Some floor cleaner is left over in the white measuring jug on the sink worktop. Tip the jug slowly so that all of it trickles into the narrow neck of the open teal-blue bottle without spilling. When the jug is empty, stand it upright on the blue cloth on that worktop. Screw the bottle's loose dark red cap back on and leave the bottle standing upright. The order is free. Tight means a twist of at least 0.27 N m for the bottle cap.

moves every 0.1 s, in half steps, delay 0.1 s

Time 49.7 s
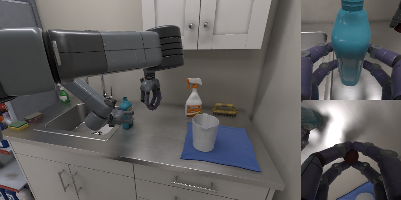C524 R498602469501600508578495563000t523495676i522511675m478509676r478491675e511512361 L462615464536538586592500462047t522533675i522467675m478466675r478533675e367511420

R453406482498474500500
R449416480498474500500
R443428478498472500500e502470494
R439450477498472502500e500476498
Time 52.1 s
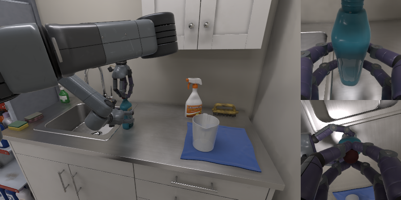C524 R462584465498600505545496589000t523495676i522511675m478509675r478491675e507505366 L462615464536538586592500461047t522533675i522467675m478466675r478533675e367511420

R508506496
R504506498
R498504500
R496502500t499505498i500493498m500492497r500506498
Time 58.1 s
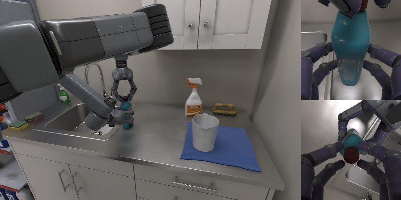C524 R462588465500600500408500462027t522477676i522523676m478523676r478477676e503501370 L462615464536538586592500461046t522533675i522467675m478466675r478533675e367511420

R498500500500402500500
R498498500500402500500
R498500500500402500500
R500498500502402500500
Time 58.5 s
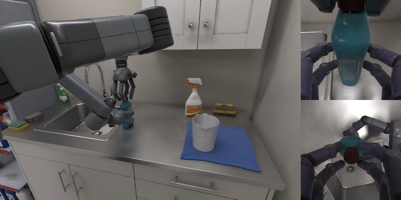C524 R462588465500600500458500409027t522477676i522523676m478523676r478477676e503502370 L462615464536538586592500461046t522533675i522467675m478466675r478533675e367511420

R500498500500402500500e502496496
R500500498500402500500
R498500500500402500500
R500500500500416500500
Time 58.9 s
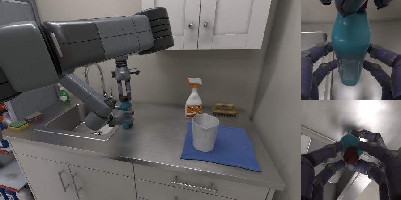C524 R462588465500600500531500405027t522477676i522523676m478523676r478477676e504502370 L462615464536538586592500461046t522533675i522467675m478466675r478533675e367511420

R500500500500452500500
hold
R498498498
hold
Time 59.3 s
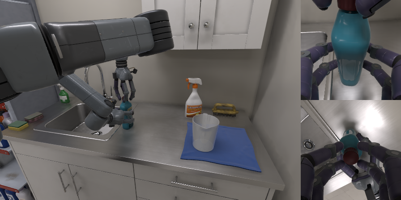C524 R462588465500600500566500425027t522477676i522523676m478523676r478477676e504503370 L462615464536538586592500462046t522533675i522467675m478466675r478533675e367511420

Rt500505500i500494500m500495500r500505500
hold
Rt500505500i500494500m500495500r500505500
Rt500505500i500494500m500495500r500505500
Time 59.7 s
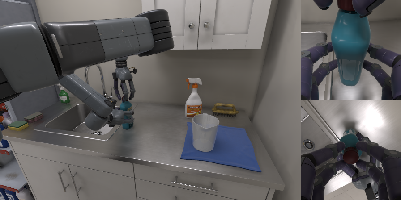C524 R462588465500600500565500424019t522481676i522519676m478520676r478480676e504503370 L462615464536538586592500461046t522533675i522467675m478466675r478533675e367511420

Rt500505500i500494500m500495500r500505500
Rt500505500i500494500m500495500r500505500
Rt500505500i500494500m500495500r500505500
Rt500505500i500494500m500495500r500505500
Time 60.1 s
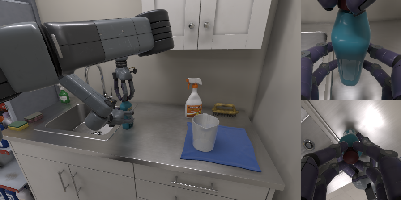C524 R462588465500600500565500424007t523487676i522512677m478514676r478485676e504503370 L462615464536538586592500461046t522533675i522467675m478466675r478533675e367511420

Rt500505500i500494499m500500499r500500499
Rt500503499i500494497m500495498r500505498
Rt500505497i500490495m500490496r500510496
Rt499505497i500489495m500489496r500511496
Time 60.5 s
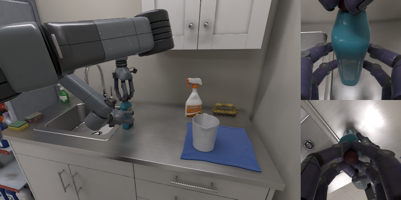C524 R462588465500600500565500424000t523491676i522509677m478513676r478487676e504503370 L462615464536538586592500462046t522533675i522467675m478466675r478533675e367511420

R500500500500510500500t499505497
R500498500500546500500
R498498500500578500500
R498500500500592500500t500506497i500490495m500490496r500510496
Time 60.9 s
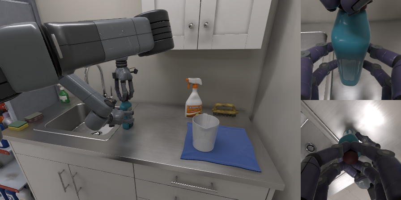C524 R462588465500600500553500415000t522491675i522508676m478511676r478488676e504503370 L462615464536538586592500462046t522533675i522467675m478466675r478533675e367511420

R498498500500592500500t500507497i500489495m500488495r500512495e498488500
R500498500500592500500t500508497i500487494m500487495r500513495
R500500500500594500500
R500498500500594500500
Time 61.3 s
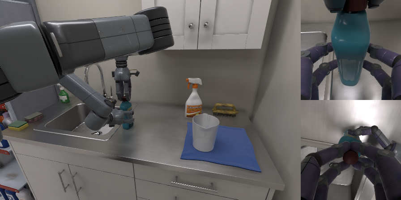C524 R462588465500600500487500401000t523491675i522507676m478511676r478489675e504502370 L462615464536538585592500461046t522533675i522467675m478466675r478533675e367511420

R500498500500592498500
R500500500500592498500
R500498500500592500500
R500498500500588500500e498488500
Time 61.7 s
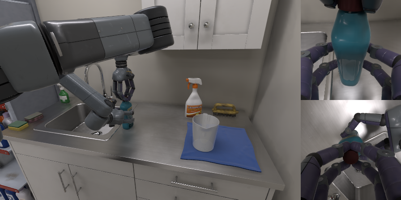C524 R462588465500600500420500440000t523492675i522507676m478510676r478491675e503501370 L462615464536538585592500461046t522533675i522467675m478466675r478533675e367511420

R500498500500582500500
R498498500500574500500
R498498500500560500500
R500498500500534500500
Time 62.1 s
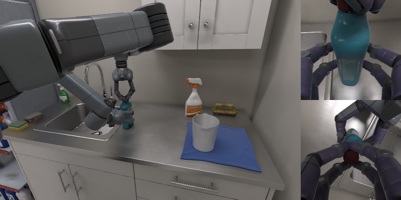C524 R462588465500600500401500488000t523491676i522505675m478511676r478493675e503500370 L462615464536538585592500461047t522533675i522467675m478465675r478533675e367511420

hold
hold
hold
R498498500500504500500
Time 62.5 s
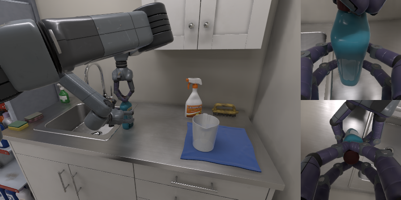C524 R462588465500600500400500502000t523490676i522504675m478511676r478494674e503500370 L462615464537538585592500460047t522533675i522467675m478465675r478533675e367510420

Ri500491496m500488495r500506497
Rt500501498i500500498m500496497r500499499
Rt500490500i500514501m500508500r500487501
Rt500485500i500521501m500514500r500481501
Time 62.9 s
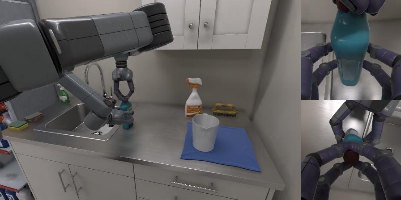C524 R462588465500600500400500502000t523489676i522504675m478511676r478494674e503500370 L462615464537538585592500460047t522533675i522467675m478465675r478533675e367510420

R500496500i500524502m500515501r500478503
Ri500525503m500512500r500478503
Ri500512501m500504500r500493501
Ri500501500r500500501
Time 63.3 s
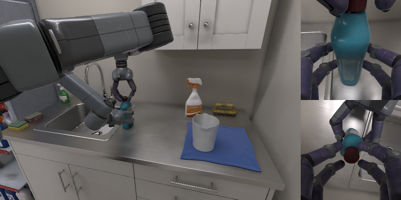C524 R462588466500600500400500503032t523475676i522526676m478526676r478474676e503500370 L462615464536538585592500461046t522533675i522467675m478465675r478533675e367511420

R500498498i500497500m500498500r500503500
R500488498i500496500
R500474500
R498462500
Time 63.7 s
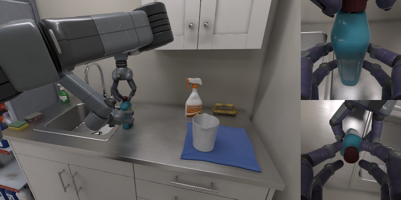C524 R462587465500600500400500503033t523475676i522527676m478526676r478474676e503499370 L462615464536537586592500461046t522533675i522467675m478465675r478533675e367511420

R498460498
R500466498
R500474500
hold
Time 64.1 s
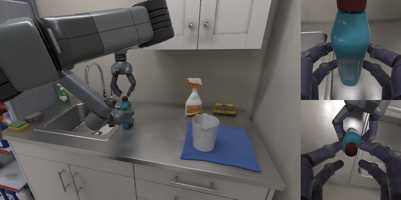C524 R462579465500600500400500504032t523475676i522526676m478526676r478474676e503497369 L462615464536537586592500461046t522533675i522467675m478465675r478533675e367511420

R500496500
hold
hold
R506498490
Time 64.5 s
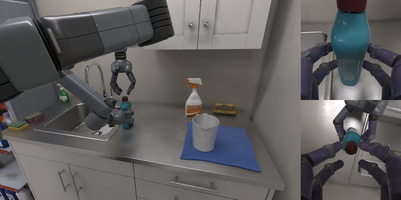C524 R462578465500600500400500503032t523475676i522526676m478526676r478474676e503496369 L462615464536537586592500461046t522533675i522467675m478465675r478533675e367511420

R513494477 L500498500
R522488457 L504490506
R531482441 L511482516
R539480430 L528478539
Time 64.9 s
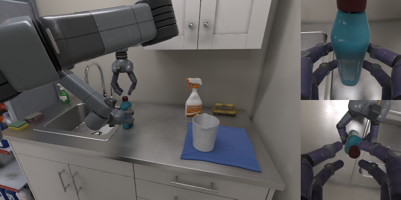C524 R465577460500600500400500503032t523475676i522526676m478526676r478474676e507495364 L462614465536538585592500461046t522533675i522467676m478465675r478533675e367511420

R543480426500500500500 L543480560
R541480428e537494426 L551488574
R500500500500500500500 L500498500500500500500
hold
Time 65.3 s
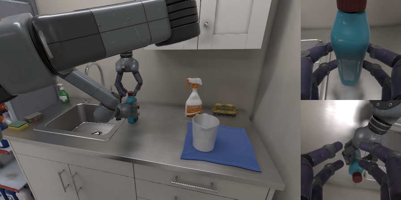C524 R474572445500600501400500503032t523475676i522526676m478526676r478474676e516494348 L470611477535538586592500462046t522533675i522467676m478465675r478533675e370513418

hold
R492498502
hold
hold
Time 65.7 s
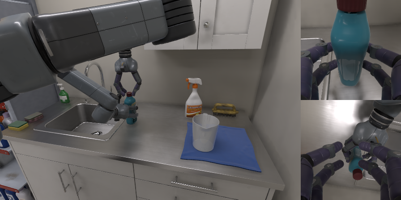C524 R471573449500600501400500503032t523475676i522526676m478525676r478474676e514494352 L467612473535538586592500462046t522533675i522467675m478465675r478533675e368512419

R510494494
R518484491
R535472484 L500496508
R557460474 L511496518
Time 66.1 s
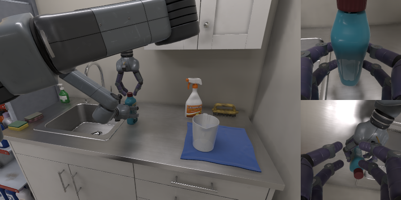C524 R474572448500600501400500504032t523475676i522526676m478525676r478474676e515494350 L468612473535538586592500462046t522533675i522467675m478465675r478533675e368512419

R574458463 L527496531
R582462456 L542498544
R570472463 L540504548
R549480476 L528512537
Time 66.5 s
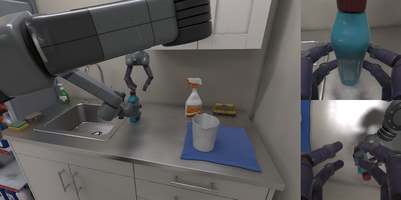C524 R491563440500600501400500504032t523475676i522526676m478525676r478474676e521495336 L474612481535538586593501462046t522533675i522467675m478465675r478533675e372517416

R523488487 L513514521500502498500
L502510510
R498498498
L498500498
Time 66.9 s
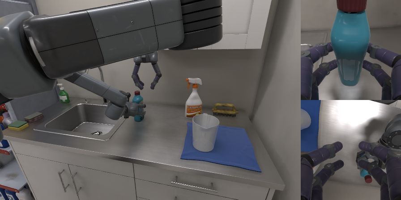C524 R496561438500600501400500503032t523475676i522526676m478525676r478474676e521495334 L477615486536537586592500462046t522533675i522467675m478465675r478533675e374521415

R500500498
hold
Lt500477492i500535487m500535488r500467489
L498500500500500500500t500489497i500517495m500517496r500484496
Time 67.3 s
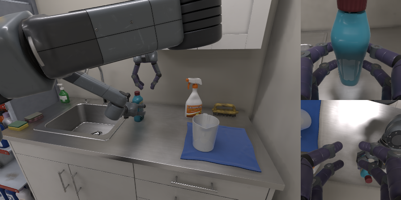C524 R496561437500600501400500503032t523475676i522526676m478525676r478474676e521495334 L478615485536537586592500461046t522533675i522467675m478465675r478533675e374521415

Lt500501500i500500501m500500501r500500501
Lt500501500i500498500m500498500r500501500
Lt500502500i500497500m500497500r500502500
R500500500 Lt500503499i500497499m500497499r500503499
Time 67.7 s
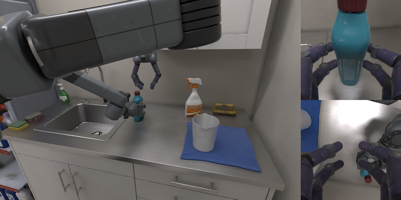C524 R496561437500600501400500503032t523475676i522526676m478525676r478474676e521495334 L477615485536537586592500461051t522535676i522465676m478463676r478535676e374521415

Lt500509500i500491500m500492500r500508500
L500500500t500514500i500487500m500488500r500514500
hold
Lr500507500
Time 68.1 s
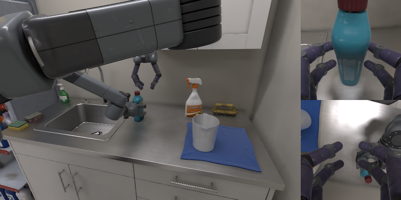C524 R496561437500600501400500503032t523475676i522526676m478525676r478474676e521495334 L477615486536537586592500461068t522544676i522457676m478456676r478543676e374521415

Li500497500m500498500
hold
hold
L498498496
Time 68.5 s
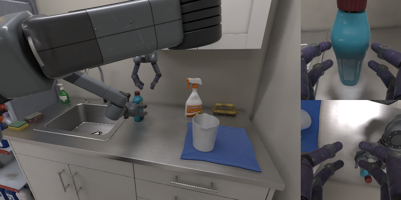C524 R496561437500600501400500503032t523475676i522526676m478525676r478474676e521495334 L478615485536537586592500461080t522550675i522451676m478450676r478549676e374521415

L493496488
L487494477
L482490463
L478486449
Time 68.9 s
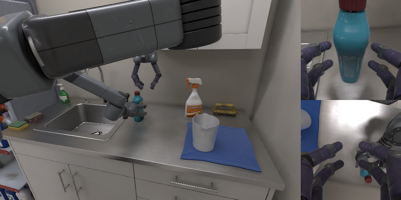C524 R496561437500600501400500503032t523475676i522526676m478525676r478474676e521495334 L476614483536537586592500461081t522550675i522450676m478450676r478549676e373519416

L469478441e488458511
L463472436
L459468434
L464470444
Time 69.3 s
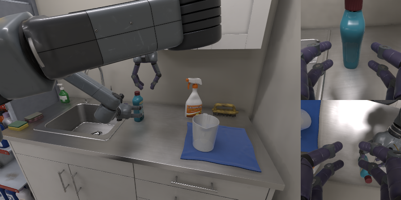C524 R496561437500600501400500503032t523475676i522526676m478525676r478474676e521496334 L470610470536537585592500461081t522550675i522450676m478450676r478549676e370511418

L474478459
L487488479
L496496492
hold
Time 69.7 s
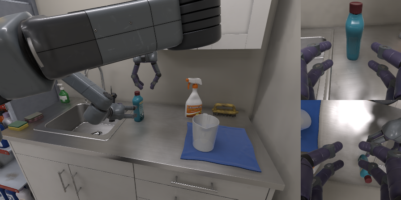C524 R496561437500600501400500503032t523475676i522526676m478525676r478474676e521496334 L464605461536537586592500461081t522550675i522450676m478450676r478549676e367504420

hold
hold
hold
hold
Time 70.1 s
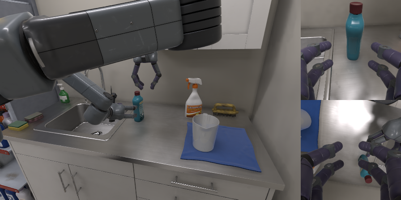C524 R496561437500600501400500503032t523475676i522526676m478525676r478474676e521496334 L464605461536537586592500461081t522550675i522450676m478450676r478549676e367505420

hold
hold
hold
hold
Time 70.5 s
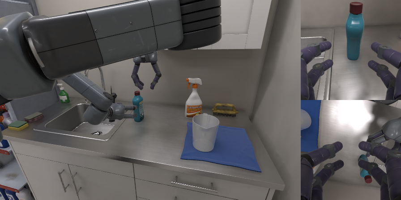C524 R496561437500600501400500503032t523475676i522526676m478525676r478474676e521496334 L464605461536537586592500461081t522550675i522450676m478450676r478549676e367505420

hold
hold
hold
hold
